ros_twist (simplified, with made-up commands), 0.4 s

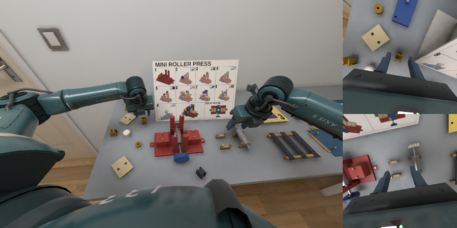R 502 -116 111, 21 11 -97, 43 -90 -1, 54. L 482 306 67, 29 20 -94, 53 -85 -2, 47. Base. Camera 107 27 497, 68 23 -70, 32 -95 0

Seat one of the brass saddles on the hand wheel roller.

right_twist: {linear: {x: 0.041, y: -0.125, z: -0.071}, angular: {x: 0.05, y: -0.12, z: 0.02}}
right_gripper: {position: 0.054}
left_twist: {linear: {x: 0.000, y: 0.000, z: 0.000}, angular: {x: 0.00, y: 0.00, z: 0.00}}
left_gripper: {position: 0.047}
cmd_vel: {linear: {x: 0.000, y: 0.000}, angular: {z: 0.000}}
